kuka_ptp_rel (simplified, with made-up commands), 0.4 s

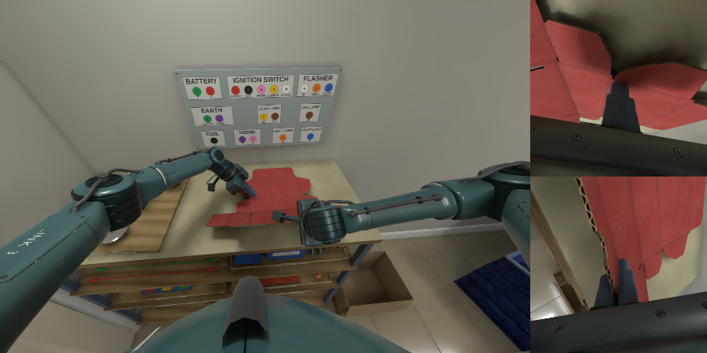R joints 78 43 -108 128 30 -78 8, 427 -138 86, 59 0 -81, 81 1 59, 3. L joints 74 8 -97 37 124 -57 -76, 603 7 35, 0 -58 -82, 100 1 0, 0. Torso joints 477. Base. Camera 114 -7 552, 75 -6 -66, -7 -100 0

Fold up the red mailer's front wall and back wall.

R: PTP_REL {A1 -0.01, A2 0.09, A3 -0.01, A4 -0.17, A5 0.06, A6 0.26, A7 -0.13}
R: GRIP(0.0)
L: PTP_REL {A1 -2.29, A2 -3.43, A3 1.15, A4 -6.35, A5 -0.12, A6 -0.48, A7 -3.57}
L: GRIP(0.2)
